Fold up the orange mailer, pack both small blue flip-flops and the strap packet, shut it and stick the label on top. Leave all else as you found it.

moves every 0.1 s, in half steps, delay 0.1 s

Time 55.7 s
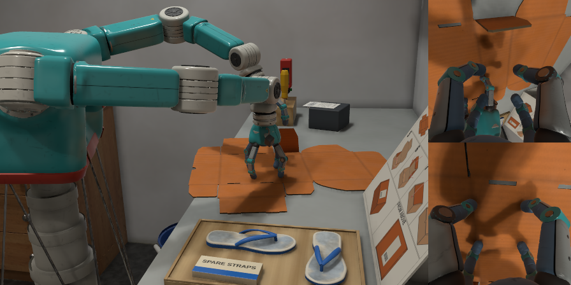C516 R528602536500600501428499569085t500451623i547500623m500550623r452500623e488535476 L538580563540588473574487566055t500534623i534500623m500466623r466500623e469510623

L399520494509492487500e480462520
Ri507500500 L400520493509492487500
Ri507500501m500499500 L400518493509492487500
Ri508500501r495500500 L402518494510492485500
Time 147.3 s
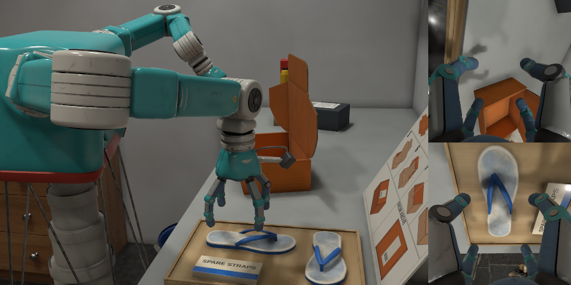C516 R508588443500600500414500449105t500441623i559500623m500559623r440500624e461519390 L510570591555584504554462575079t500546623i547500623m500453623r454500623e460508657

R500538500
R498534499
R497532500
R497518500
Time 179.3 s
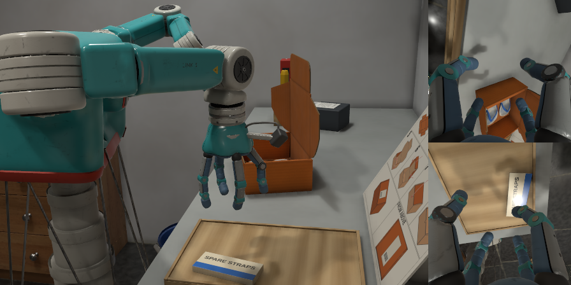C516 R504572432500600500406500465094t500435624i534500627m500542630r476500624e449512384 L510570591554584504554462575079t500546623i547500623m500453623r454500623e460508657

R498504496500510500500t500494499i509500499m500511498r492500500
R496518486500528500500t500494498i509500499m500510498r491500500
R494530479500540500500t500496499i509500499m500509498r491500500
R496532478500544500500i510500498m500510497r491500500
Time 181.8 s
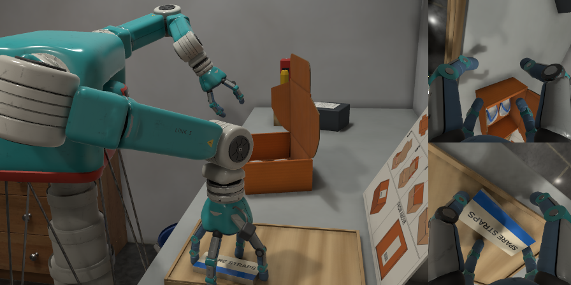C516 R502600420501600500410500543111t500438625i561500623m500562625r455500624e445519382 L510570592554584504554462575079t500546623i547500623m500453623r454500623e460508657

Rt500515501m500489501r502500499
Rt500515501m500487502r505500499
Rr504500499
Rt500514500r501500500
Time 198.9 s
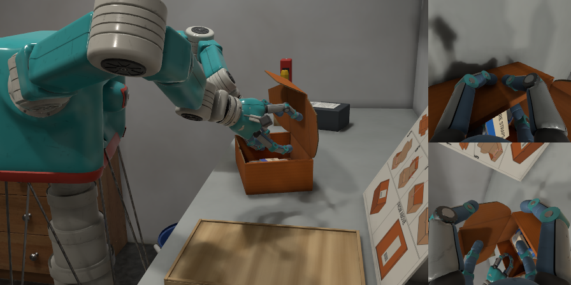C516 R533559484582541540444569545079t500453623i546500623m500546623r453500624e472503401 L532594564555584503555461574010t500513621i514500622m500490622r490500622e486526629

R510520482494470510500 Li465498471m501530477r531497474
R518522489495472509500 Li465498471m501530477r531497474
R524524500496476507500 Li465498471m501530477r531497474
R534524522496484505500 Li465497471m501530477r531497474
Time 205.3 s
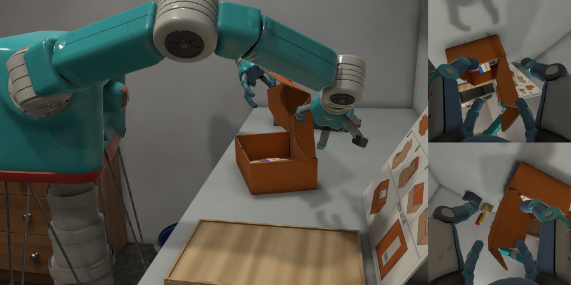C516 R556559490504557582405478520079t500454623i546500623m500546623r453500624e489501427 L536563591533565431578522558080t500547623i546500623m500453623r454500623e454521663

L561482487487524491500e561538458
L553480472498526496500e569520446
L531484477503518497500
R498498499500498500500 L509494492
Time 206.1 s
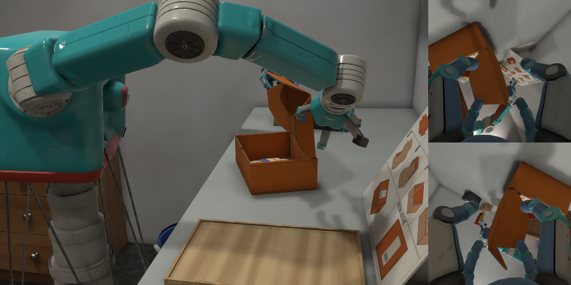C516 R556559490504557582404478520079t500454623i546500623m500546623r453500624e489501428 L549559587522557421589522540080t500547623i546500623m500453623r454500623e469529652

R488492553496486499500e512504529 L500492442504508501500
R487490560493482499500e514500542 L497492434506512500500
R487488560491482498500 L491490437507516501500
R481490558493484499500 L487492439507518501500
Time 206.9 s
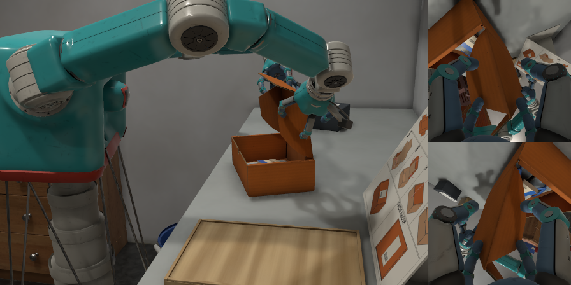C516 R547560509489564576402482501079t500454623i546500623m500546623r453500624e493499439 L543560564507564424595519524079t500547623i546500623m500454623r454500623e478528642

R457530494501498477500 L454530492503502479500e468504536
R469528497502500473500r501500499 L467528495504502471500
R476528497502500470500m500499500 L474528496505500467500
R480526499502500467500r503500499 L477524496503500466500
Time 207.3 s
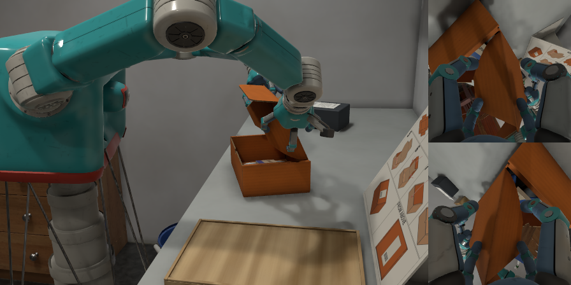C516 R539567508500564576400500499082t500453623i546500623m500549623r451500623e489497429 L535566563517565426597500523081t500547623i546500623m500453623r453500623e472528649

R481524497503500469500m500498500 L480522499503500469500
R489512498503500481500r504500500 L489512498501500480500
R496504499500500494500m500497500 L494504498
Rr505500501 Lm500501500r501500500
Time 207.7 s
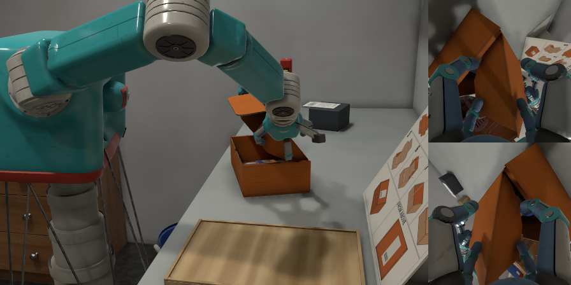C516 R536571508511562578402517500082t500453623i546500623m500549623r451500622e486500422 L532570563528562427596482522081t500547623i546500623m500452623r452500623e467529654

hold
Rm500496501r505500501
R496500499500500497500m500496500 L498498499501500498500r502500499
R486508495492496491500r505500500 L491506498509508492500
R475514492486492483500r505500500 L483514496517518486500m500502499
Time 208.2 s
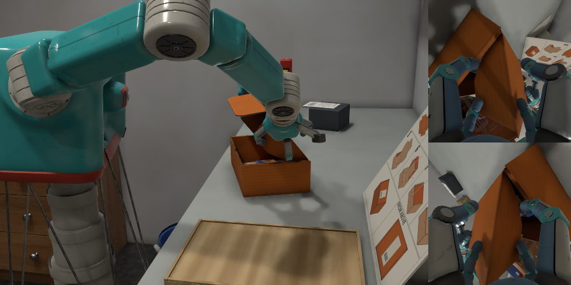C516 R536571508511562578402518499080t500453623i546500623m500547623r452500623e486500422 L532571562529562427596482522081t500547623i546500623m500452623r453500623e467529654

R478510492482486479500r506500500 L484510497523522483500r501500500
R487504494477484477500 L490502499526520483500
R493500496474482478500r507500500 L494498500526518483500m500501500r501500501e511472491
R493500499476482479500 L493498502527516481500r500500501
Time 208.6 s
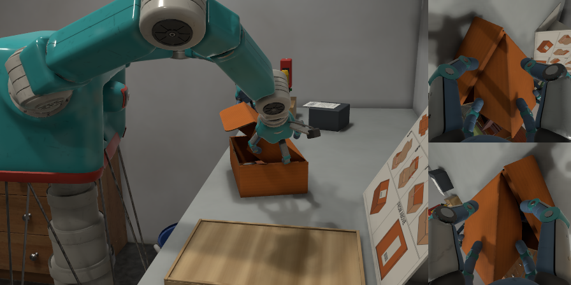C516 R532573506514570570406532487079t500453623i546500623m500546623r452500623e485494424 L529573562526570434595469504079t500547623i546500623m500454623r454500622e468528652

R494498498476484479500 L493498502529516482500m500499500
R493498496475486480500 L492498501526514485500r499500500
R496496499484490488500m500499500r506500499 L496496502516508490500
hold
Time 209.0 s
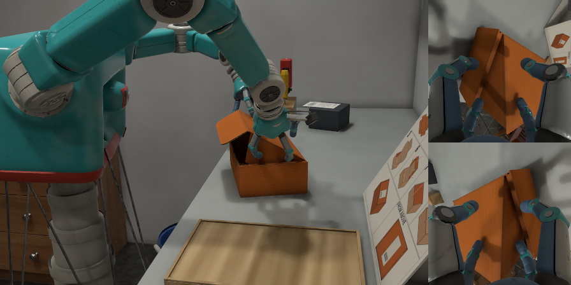C516 R531574505518578560414541471079t500453623i546500623m500546623r454500623e484485432 L528574563528578444590459487079t500547623i546500623m500454623r454500623e471522650

Rm500500501 Lm500500501
Rr503500500
Rr502500500
R501490496r501500500
R505480488500502500500r500500501
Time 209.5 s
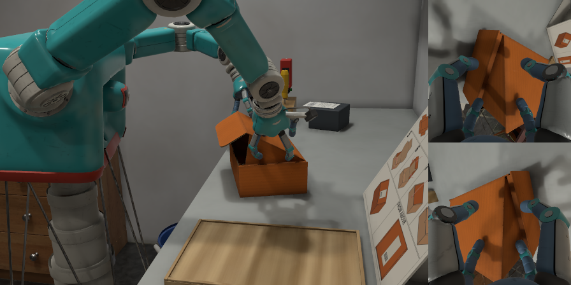C516 R531574505518580557416543467079t500453623i546500623m500546624r456500623e484484433 L528574563529580447589457483080t500547623i546500623m500453623r453500623e471521650

R500460479501510508500m500501499r499500500
R493444475501518517500r497500500e470458498
R489446480496522526500r497500500e474456515
R491460486491522532500e485468524
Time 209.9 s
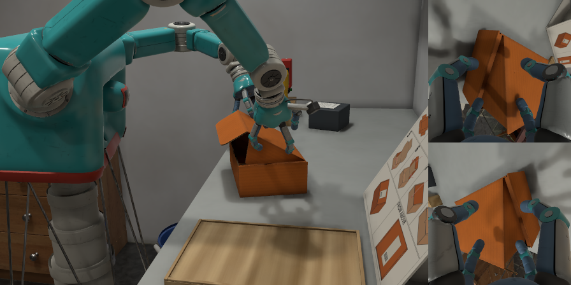C516 R531567501517581556411537473079t500453623i546500623m500546623r456500623e480478432 L528574563529580447589457483080t500547623i546500623m500453623r453500623e471522650

R494468489488524535500e494482522
R492470491487524536500e498490517
R490470494487524534500e501494517
R489472501485526529500e501496517
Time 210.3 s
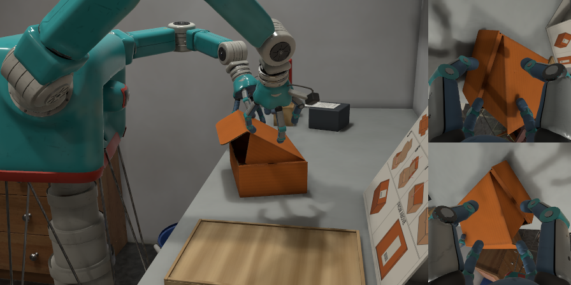C516 R529560498504588547401510488080t500453623i546500623m500547623r454500623e477473436 L528574563529580447589457483080t500547623i546500623m500453623r453500623e471521650

R488476511483530525500e502494523
R486480519481534518500e501490530
R482484532480536511500e496482541 Lr501500500
R482488542476538506500e494478556
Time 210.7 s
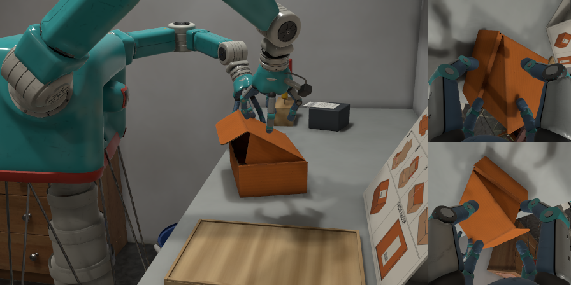C516 R527555499496593535401492511080t500453623i546500623m500547623r454500623e477471441 L528574563529580447589457483080t500547623i546500623m500453623r453500623e471522650

R482488548476538503500e492480564
R481490550477538502500e490484566
R481490550477540502500e492490567
R482490548477540502500e495496567
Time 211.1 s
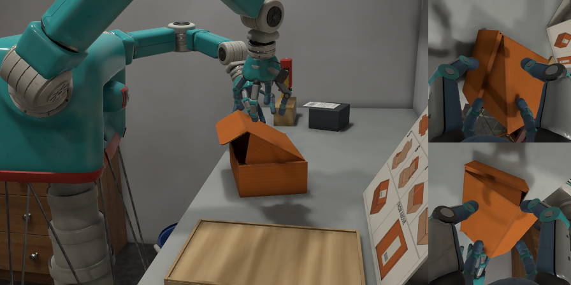C516 R523554509501598519408493540080t500453623i546500623m500547623r454500623e476467454 L528574563529580447589457483080t500547623i546500623m500453623r453500623e471522650

R478498547479536500500e496500565
R473510546481530497500e494502561
R462534547490518494500 Lr501500501
R455554543496508489500
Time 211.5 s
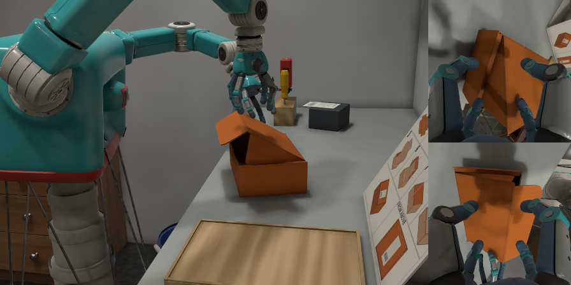C516 R519554518503600504421500561080t500453623i546500623m500547623r454500623e474467468 L528574563529580447589457483080t500547623i546500623m500453623r453500623e471521650

R458556530499502489500
R468546515499500492500 L502496501r502500500
R482524506501500496500 L519480511498496506500
L539462526492490512500
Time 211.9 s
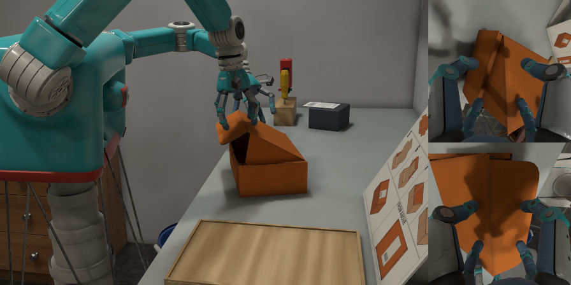C516 R511565525510599500425507566080t500453623i546500623m500547623r454500623e471467479 L528574563529580447589457483080t500547623i546500623m500453623r453500624e471521650

L545466521491480516500r499500500
L546482508493470523500r499500500
L544490501493464526500
L544490501493464526500
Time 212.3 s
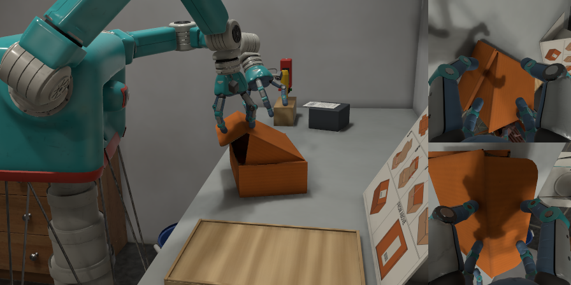C516 R509567526511599501425508566080t500453623i546500623m500547623r453500623e471467480 L536568567526580446594466496080t500547623i546500623m500453623r454500623e473521647

L544492501493464526500
L544494498493464526500
Rr501500500 L545498494493464526500e530496460
L545506491493464526500e531500455
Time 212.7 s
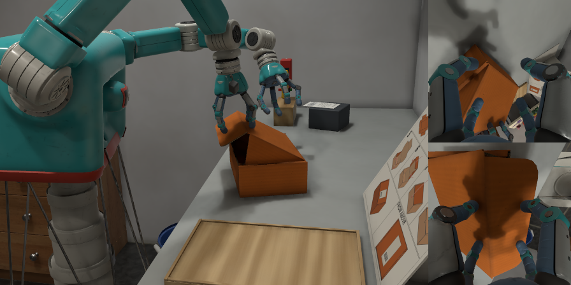C516 R509567526511599501425508566080t500453623i546500623m500547623r453500623e471467480 L547567567524583449596489527080t500547623i546500623m500453623r454500623e479521641

L545516481493464526500e531506450
L546526474495464524500
L547532467495464524500
L547538461495464524500
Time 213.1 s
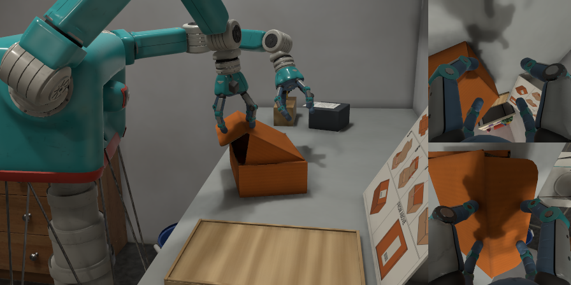C516 R509567526511599501425508566080t500453623i546500623m500547623r453500623e471467480 L557571563520585451585510552080t500547623i546500623m500453623r454500623e486522629

Rr502500500 L541540456494468522500
L530540447496476517500
L512542434498486509500
L496544422
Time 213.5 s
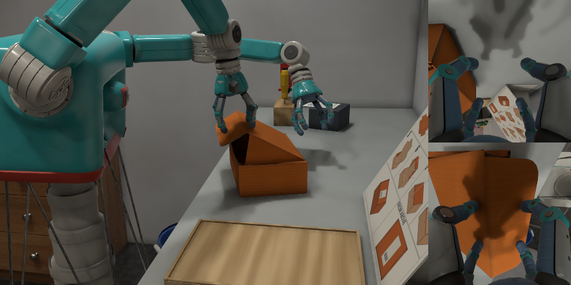C516 R509567526511599501425508566080t500453623i546500623m500547623r453500623e471467480 L566579555517586451569525568080t500547623i546500623m500453623r454500623e492528611

L484536433500498500500
L478524449e500506482
L484510473
hold
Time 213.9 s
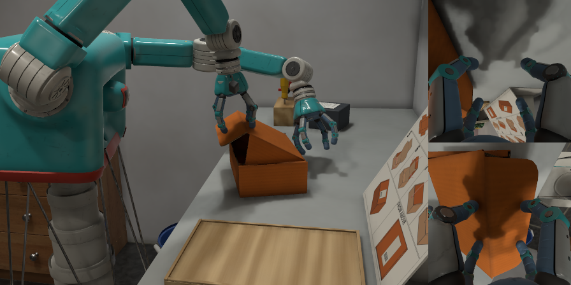C516 R509567526511599501425508566080t500453623i546500623m500547623r453500623e471467480 L565588540517586452565527571080t500547623i546500623m500453623r454500623e493532602

L497498500
hold
R500498500
R511496499500500497500r502500500 L494496500
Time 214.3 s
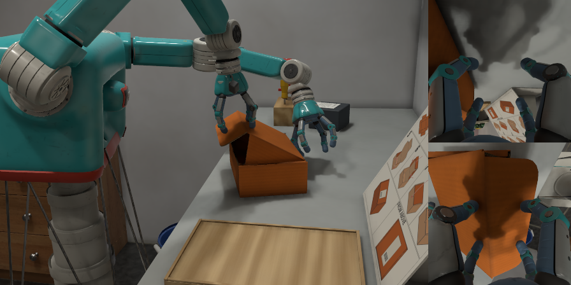C516 R509567526511599501425508566080t500453623i546500623m500547623r453500623e471467480 L563590538517586452565527571080t500547623i546500623m500453623r454500623e493532602

R524496500 L490496499
R528496501500500494500
R528498501501500490500r499500500
R526506501502500483500 L497496500
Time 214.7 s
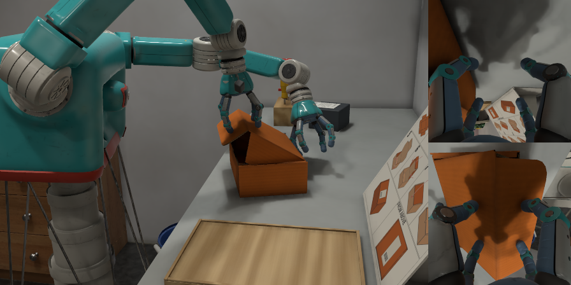C516 R514567526514599501425510566080t500453623i547500623m500547623r455500623e472468480 L562589538517586452565527571080t500547623i546500623m500453623r454500623e493532603

R523514501501500477500
R517518502501500472500e475498541
R510518501501500472500m500497501e471498546
R506512500502500483500 L497498497500500500500
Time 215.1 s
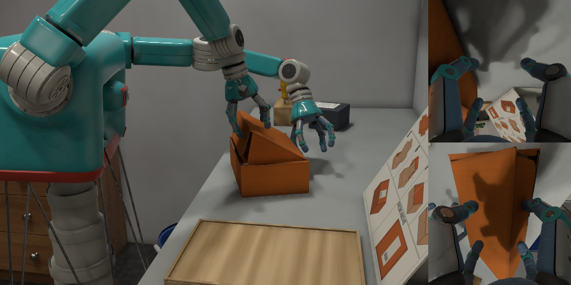C516 R519570526529596502427520566082t500453623i548500623m500549623r454500623e469468486 L562589538517586452565527571080t500547623i546500623m500453623r454500623e493532603

Ri498500500 L497498497i502500500
Rm500495500
hold
Rm500494500 Li502500500
R498500499e509504489
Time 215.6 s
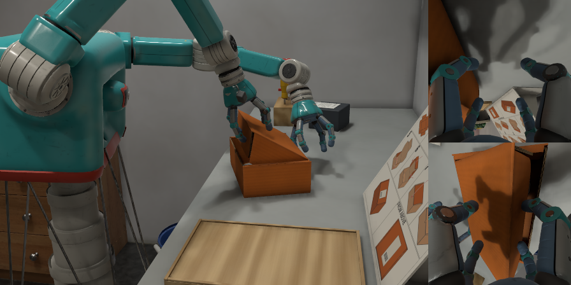C516 R520571526535594503429525566082t500453623i547500623m500549623r454500623e466467489 L563589538517586452566527570080t500547623i546500623m500453623r454500623e493532603

R498500499498502499500m500494500e525508471
Rm500494501e533512462
Re537516458
R500500497i501500500e539520455
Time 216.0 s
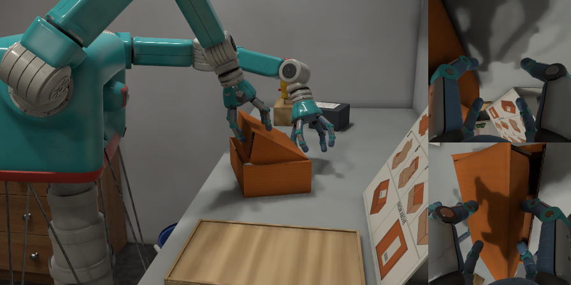C516 R520571526536593503429525566081t500453623i546500623m500548623r454500623e471469484 L563589538517586452566527571080t500547623i547500623m500453623r454500623e493532603

R500502497e541526453
Rm500494500e543534450
Rm500495500e543540450
R500502497498500499500e538540459
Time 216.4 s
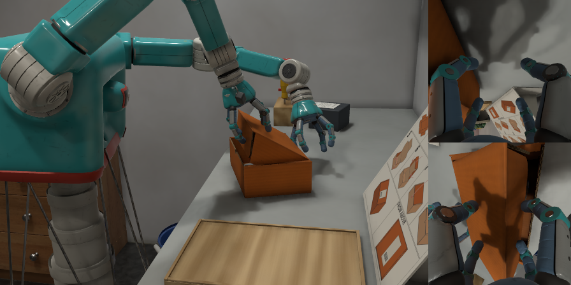C516 R519572526536593503429525566079t500453623i547500623m500546624r454500623e479474473 L563589538517586452566527571080t500547623i547500623m500453623r454500623e493532603

R497512495501498487500e516518488
R491520495501494480500
R486516495500494494500
R487512497498498511500m500496499
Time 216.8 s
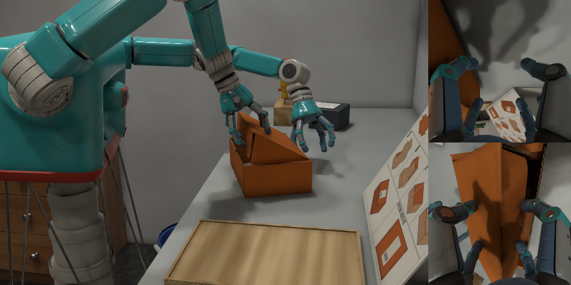C516 R519574526543590505429530564079t500453623i547500623m500546624r453500623e483478469 L562589538517586452566527571080t500547623i547500623m500453623r454500623e493532603

R490506499497502524500m500496499
R490504499497502531500r503500500
R490504499497500534500t500501501
R490508499497498534500m500498500r504500501
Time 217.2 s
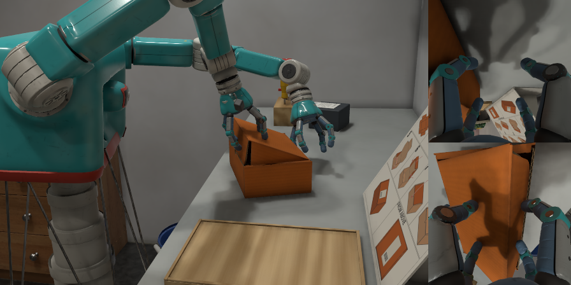C516 R517576525529596503426520564078t500453623i547500623m500545623r451500623e486482466 L562589538517586452566527571080t500547623i548500623m500453623r454500623e493532603

R489514501497500534500m500502500r505500500 Li499500500
R489520501495500536500m500503501
R492524501495498536500t500500499m500503500r506500500
R494524500497498531500m500502500
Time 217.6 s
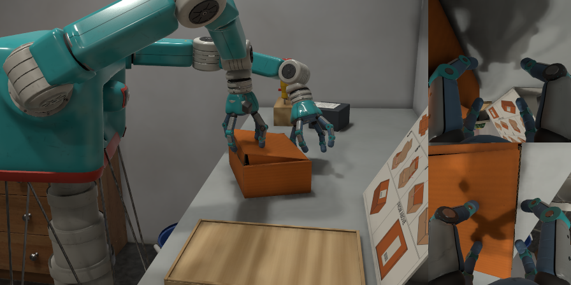C516 R515579525505600501423503563077t500454624i547500623m500544623r451500623e491491464 L562589538517586452565527571080t500547623i547500623m500453623r454500623e493532603

R494518500499500520500r505500501
R496512499m500501500
hold
hold
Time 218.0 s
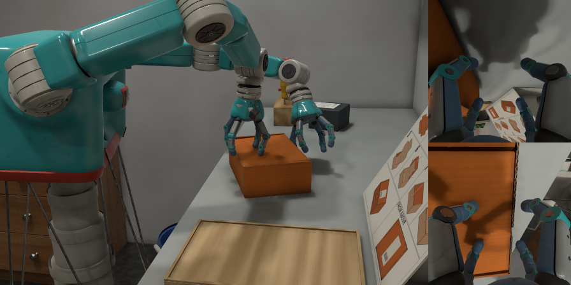C516 R515582525491600500423493563079t500454623i547500623m500546623r455500623e494498464 L562589538517586452565527571080t500547623i547500623m500453623r454500623e493532603

hold
Rr502500501
Lt500511500i489500500m500512500r512500500
Rr501500501 Lt500508502i491500502m500511501r509500502
Lt500508501i492500502m500511501r509500502
Lt500506501i492500501m500510500r509500501
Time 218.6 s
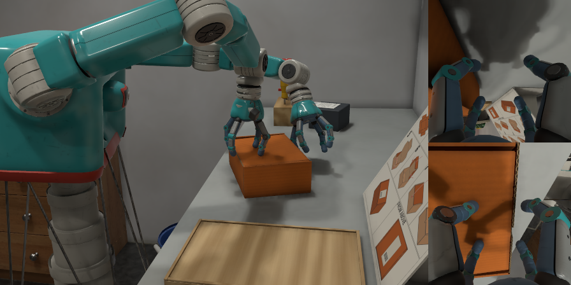C516 R515582525491600500423493563079t500454623i547500623m500546623r455500623e494498464 L562589538517586452565527571080t500552623i543500623m500458624r458500624e493532603

Lt500508500i490500500m500511499r511500500
Rr500500501 Lt500507500i489500500m500511499r511500499
Lt500507499i489500499m500508499r511500498
Lt500507499i489500499r511500498
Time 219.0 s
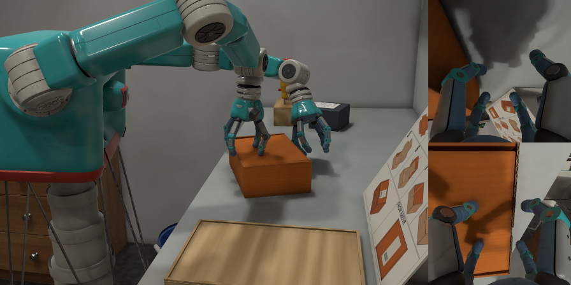C516 R515582525491600500423493563079t500454623i547500623m500546623r455500623e494498464 L562589538517586452565527571076t500562624i531500625m500472624r470500625e493532603

Rr499500501 Lt500507499i490500499
Lt500506499i493500499
Lt500506499
Lt500506498
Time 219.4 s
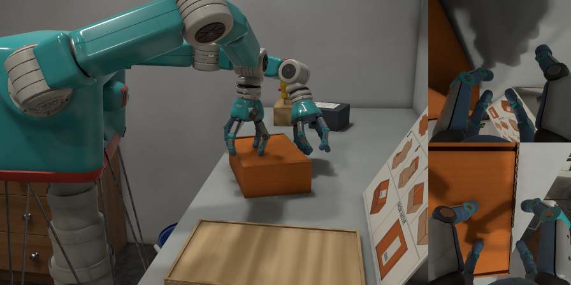C516 R515582525491600500423493563079t500454623i547500623m500546623r454500623e494498464 L562589538517586452565527571080t500570623i520500624m500476623r481500623e493532603

Lt500506498
R494500498r498500502 L502490501t500507498
R494476498 L506462508t500505498
R497454492500500503500 L508434518501502498500
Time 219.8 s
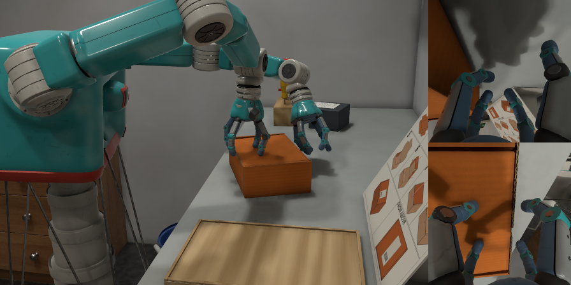C516 R515582525491600500423493563079t500454623i547500623m500546623r454500623e494498464 L562589538517586452565527571087t500577621i519500623m500476623r481500623e493532603

R505452473507500501500r501500499 L499432531508508497500t500499500
R511468448516498500500 L487444542515516495500t500500499
R519486424525500498500 L471460554523524491500t500501500e493456544
R523498409531500498500 L459468565530530489500e484448555
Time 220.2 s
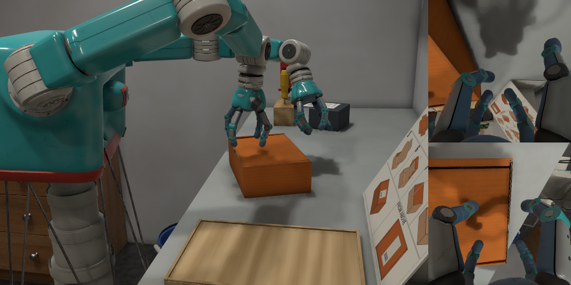C516 R516574519490599506422489562079t500454623i547500623m500546623r453500624e493494454 L562576545516588456570521568090t500579620i519500623m500476623r481500623e493524608

R523502403533500499500 L455470570533534489500
R523502403532500496500 L457470568533534489500t500499500
R523506406532500496500 L462478568533532489500
R523510416530500497500 L469480566533532489500
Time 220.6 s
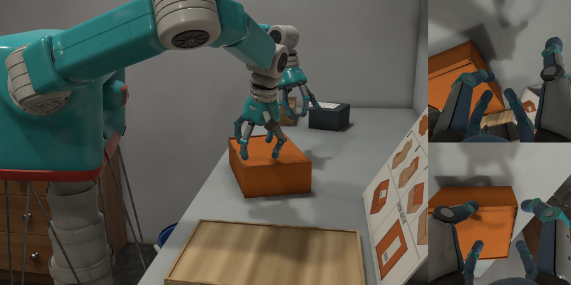C516 R522574499493595529422476558079t500454623i547500623m500546623r454500623e488498426 L554570560516595474586500551091t500581620i519500623m500476623r481500623e489514619

R514530441520500499500 L476480564533534489500
R507548471511500499500 L483484562530534489500e482472527
R502566494 L487488563530534489500e482472524
R499572507 L492490562533534489500
